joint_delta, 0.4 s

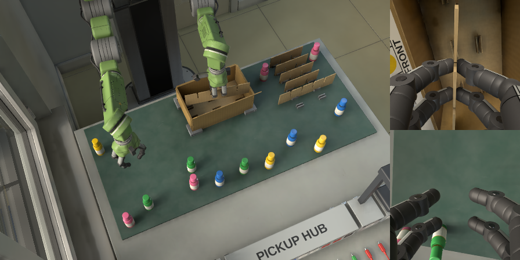R joints 11 14 46 41 136 126 20, 586 -292 156, 0 0 -100, -26 96 0, 31, tips 19 -23 146, 18 23 147, -18 23 146, -18 -24 147. L joints -14 -14 53 73 121 145 124, 460 109 155, 0 1 -100, -98 20 0, 0, tips 18 6 146, 18 -6 146, -18 -6 146, -18 6 146. Torso joints 815. Base. Camera 1333 -285 1647, -45 15 -88, 39 92 -4

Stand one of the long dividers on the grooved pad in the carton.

R500500500500500500500501t500500500i500500499m500500500r500500499 L498540373540570405682500t500478487i500532478m500531479r500469479 B500500500
